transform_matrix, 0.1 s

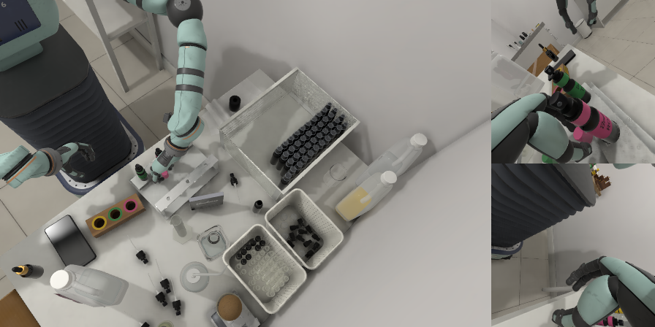R 434 -41 91, 29 14 -95, -60 80 -6, 38, tips 13 14 105, 20 64 106, 5 65 105. L 563 117 32, 0 0 -100, -14 99 0, 26, tips 13 -19 105, 20 -58 106, 5 -57 106. Base. Camera 917 9 928, -23 32 -92, 66 74 9
right matrix: -0.747 -0.600 0.286 0.434 -0.588 0.797 0.139 -0.041 -0.311 -0.064 -0.948 0.091; gripper: 0.038; thumb: 0.013 0.014 0.105; index: 0.020 0.064 0.106; middle: 0.005 0.065 0.105
left matrix: -0.991 -0.136 0.002 0.563 -0.136 0.991 0.003 0.117 -0.003 0.003 -1.000 0.032; gripper: 0.026; thumb: 0.013 -0.019 0.105; index: 0.020 -0.058 0.106; middle: 0.005 -0.057 0.106
base: 0.000 0.000 0.000

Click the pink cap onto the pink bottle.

right matrix: -0.747 -0.600 0.286 0.434 -0.588 0.797 0.139 -0.041 -0.311 -0.065 -0.948 0.091
left matrix: -0.991 -0.135 0.004 0.563 -0.135 0.991 0.004 0.117 -0.004 0.003 -1.000 0.029; gripper: 0.016; thumb: 0.013 -0.024 0.105; index: 0.020 -0.052 0.106; middle: 0.005 -0.051 0.106
